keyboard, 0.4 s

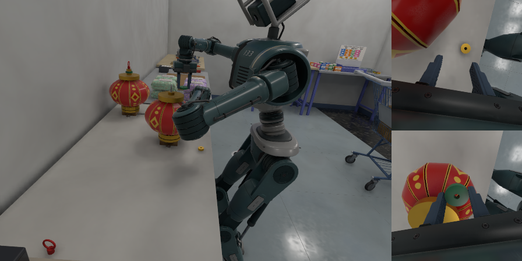R -40 285 1159, -1 100 1, 97 0 25, 41. L 41 435 959, 0 92 39, 100 1 -1, 51. Base. Camera 1319, 3 41 91, 100 -8 0

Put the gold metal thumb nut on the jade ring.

R> a29 r46 s47 x13 L> d23 f43 w19 k2 e1
